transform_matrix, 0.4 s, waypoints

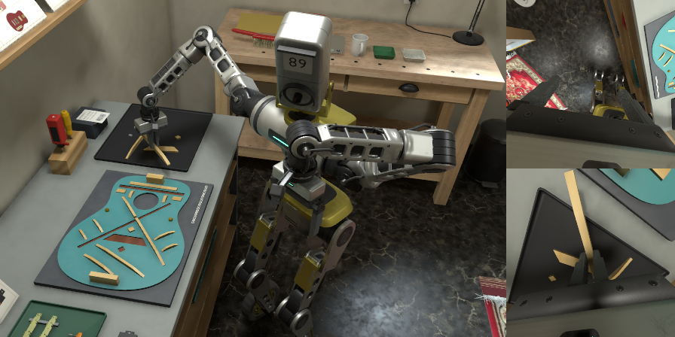R 210 -572 82, -1 0 -100, 99 -13 -1, 11. L 342 265 425, 0 0 -100, 0 -100 0, 110. Base. Camera 930 755 1181, -53 -56 -64, -74 67 3
right matrix: 0.125 0.992 -0.008 0.210 0.992 -0.125 0.003 -0.572 0.002 -0.009 -1.000 0.082; gripper: 0.011
left matrix: 1.000 0.001 0.001 0.342 0.001 -1.000 0.000 0.265 0.001 0.000 -1.000 0.425; gripper: 0.110
base: 0.000 0.000 0.000

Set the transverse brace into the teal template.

right matrix: -0.313 0.950 -0.001 0.297 0.950 0.313 -0.004 -0.491 -0.003 -0.002 -1.000 0.082; gripper: 0.000
left matrix: 1.000 0.001 0.000 0.342 0.001 -1.000 0.000 0.265 0.000 0.000 -1.000 0.425
